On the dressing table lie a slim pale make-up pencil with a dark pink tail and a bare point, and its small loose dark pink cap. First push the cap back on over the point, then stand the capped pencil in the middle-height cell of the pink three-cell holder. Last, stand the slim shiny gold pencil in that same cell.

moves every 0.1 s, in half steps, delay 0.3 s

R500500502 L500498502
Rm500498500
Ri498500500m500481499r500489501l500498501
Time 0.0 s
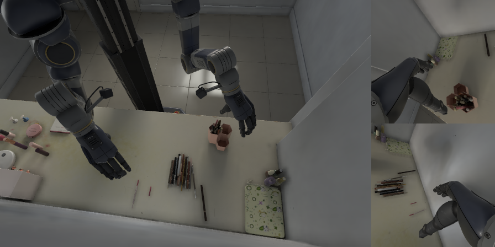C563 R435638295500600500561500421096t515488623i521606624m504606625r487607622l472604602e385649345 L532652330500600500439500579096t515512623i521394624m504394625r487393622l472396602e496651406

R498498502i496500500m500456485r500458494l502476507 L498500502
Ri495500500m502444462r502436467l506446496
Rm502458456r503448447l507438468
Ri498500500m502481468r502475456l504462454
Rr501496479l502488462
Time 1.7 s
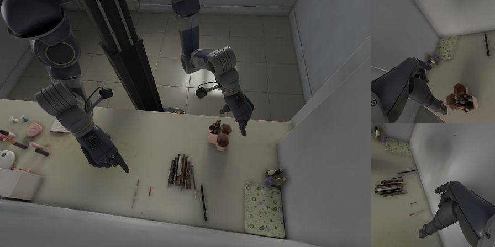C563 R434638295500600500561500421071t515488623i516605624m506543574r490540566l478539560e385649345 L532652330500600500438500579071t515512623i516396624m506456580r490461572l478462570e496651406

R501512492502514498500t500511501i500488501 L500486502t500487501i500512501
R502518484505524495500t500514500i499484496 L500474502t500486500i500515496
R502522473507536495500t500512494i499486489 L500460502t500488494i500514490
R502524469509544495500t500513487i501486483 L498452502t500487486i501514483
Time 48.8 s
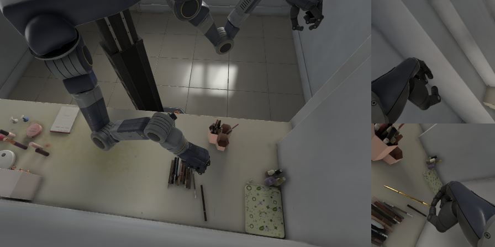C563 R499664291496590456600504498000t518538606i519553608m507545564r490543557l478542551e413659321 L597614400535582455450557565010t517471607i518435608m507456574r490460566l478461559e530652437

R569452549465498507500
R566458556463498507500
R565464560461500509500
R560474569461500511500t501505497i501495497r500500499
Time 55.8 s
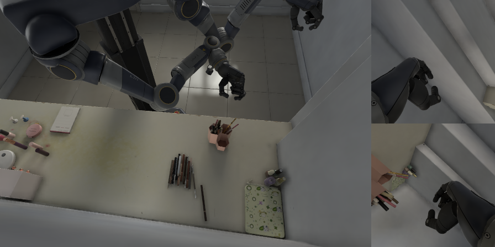C563 R532648352483508402597520485010t518529606i518565608m506544574r490540566l479540559e468633346 L597614400535582455450557565010t517471607i518435608m507456574r490460566l478461559e530652437

hold
hold
hold
hold
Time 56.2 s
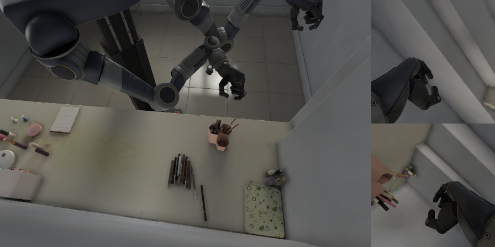C563 R532648352483508402597520485010t518529606i518565608m506544574r490540566l479540559e468633346 L597614400535582455450557565010t517471607i518435608m507456574r490460566l478461559e530652437

done
